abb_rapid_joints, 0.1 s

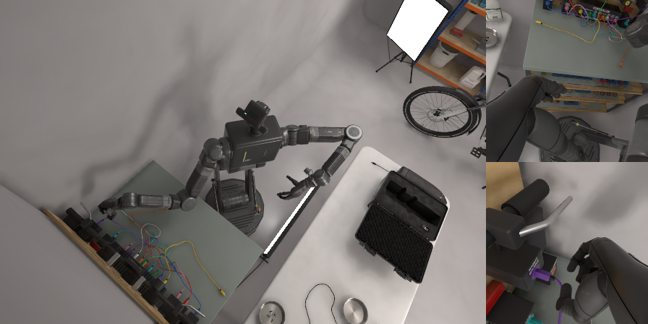R joints 34 31 74 88 -41 -78 59, 154 -826 180, 33 -40 -85, -79 -61 -3, 9, tips 16 31 105, 18 66 108, 7 43 70, -10 40 60, -22 40 54. L joints -54 108 47 133 132 -45 16, 236 134 258, -63 -41 -66, -71 65 27, 96, tips 15 12 123, 21 -106 124, 4 -106 125, -13 -107 122, -28 -104 102. Torso joints 395. Base. Camera 755 -457 1720, -43 24 -87, 28 95 13
T_ROB_R: MoveAbsJ [34.3,31.1,74.3,87.8,-41.0,-77.7,59.0], vmax, fine, tool0;
T_ROB_R: g_MoveTo 8.5;
T_ROB_R: Set_thumb [16.0,30.9,105.3];
T_ROB_R: Set_index [17.5,66.1,108.1];
T_ROB_R: Set_middle [6.5,42.8,69.7];
T_ROB_R: Set_ring [-10.1,40.2,60.3];
T_ROB_R: Set_little [-21.9,40.2,54.4];
T_ROB_L: MoveAbsJ [-54.1,108.4,47.1,133.3,132.1,-44.6,15.6], vmax, fine, tool0;
T_ROB_L: g_MoveTo 96.0;
T_ROB_L: Set_thumb [15.0,12.0,123.1];
T_ROB_L: Set_index [21.1,-105.7,124.2];
T_ROB_L: Set_middle [4.0,-106.2,125.3];
T_ROB_L: Set_ring [-12.5,-106.9,121.5];
T_ROB_L: Set_little [-28.1,-104.4,102.2];
Set_torso [394.8];
Set_base [0.0,0.0,0.0];

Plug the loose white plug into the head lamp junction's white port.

T_ROB_R: MoveAbsJ [34.1,30.7,74.6,89.3,-40.8,-78.5,58.1], vmax, fine, tool0;
T_ROB_R: g_MoveTo 9.2;
T_ROB_R: Set_thumb [16.9,30.1,106.3];
T_ROB_R: Set_index [17.8,64.4,108.6];
T_ROB_R: Set_middle [6.6,43.6,73.2];
T_ROB_R: Set_ring [-10.2,40.4,62.7];
T_ROB_R: Set_little [-21.9,40.2,57.4];
Set_base [0.1,-0.1,0.0];
